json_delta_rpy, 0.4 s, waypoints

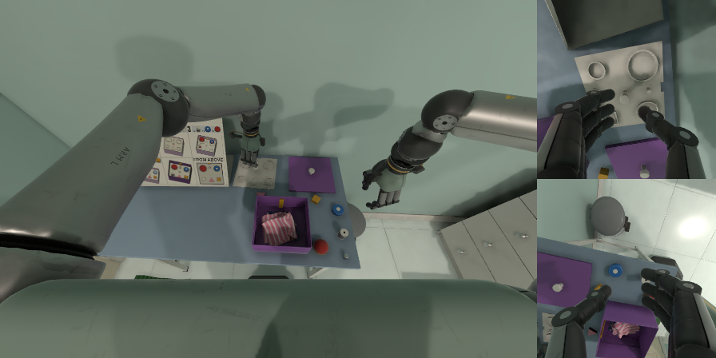R 419 -335 976, -1 -1 -100, -97 -25 1, 42, tips 0 -30 145, 23 29 147, 0 29 147, -23 29 146. L 656 64 876, -1 1 -100, 94 -35 -1, 33, tips 0 26 145, 23 -25 146, 0 -25 146, -23 -25 147. Base. Head 0 56. Camera 127 -2 1502, 56 0 -83, 0 -100 0

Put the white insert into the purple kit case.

{"right": {"position": {"x": 0.0, "y": -0.5, "z": -0.2}, "thumb": {"thumb_x": 0.0, "thumb_y": -0.2, "thumb_z": -0.1}, "index": {"index_x": 0.0, "index_y": 0.1, "index_z": -0.1}, "middle": {"middle_x": 0.0, "middle_y": 0.1, "middle_z": -0.1}, "ring": {"ring_x": 0.0, "ring_y": -0.3, "ring_z": -0.1}}, "left": {"position": {"x": -6.8, "y": -6.2, "z": -64.9}, "rotation": {"roll": 0.1, "pitch": -0.5, "yaw": 0.0}, "thumb": {"thumb_x": 0.0, "thumb_y": -0.2, "thumb_z": 0.3}, "index": {"index_x": 0.0, "index_y": 0.6, "index_z": 0.2}, "middle": {"middle_x": 0.0, "middle_y": -0.1, "middle_z": 0.1}, "ring": {"ring_x": 0.0, "ring_y": 1.0, "ring_z": 0.0}}, "base": {"forward": 0.0, "left": 0.1, "turn_left": 0.0}}
